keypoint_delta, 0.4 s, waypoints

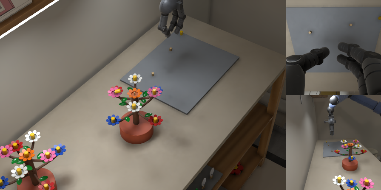R 80 1197 1561, 1 100 -1, 65 0 76, 17, tips 0 -20 177, 15 19 178, -15 19 178. Base. Camera 1390, -2 71 70, 100 3 0

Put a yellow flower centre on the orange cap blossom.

R542564627492501504507500502t500500500i500500500m500500500 B500500500
